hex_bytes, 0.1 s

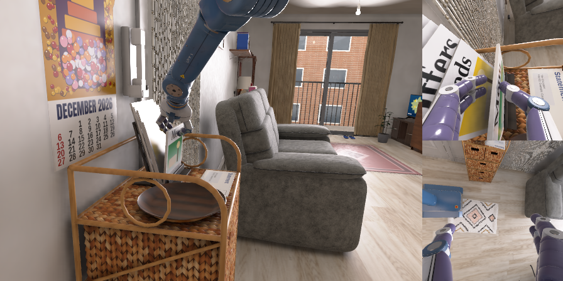R 765 -224 584, -30 91 28, 12 -25 96, 126, tips 0 -75 146, 12 74 147, -12 74 147. L -113 171 899, -14 68 72, 95 31 -10, 21, tips 0 20 145, 12 -18 147, -12 -18 146. Camera 1139, 1 22 98, 100 -3 0

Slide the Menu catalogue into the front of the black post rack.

80D8057E27EE7FF7FA0008008008008008008008008008008047A87FA855805850D78800800800800800800800800800
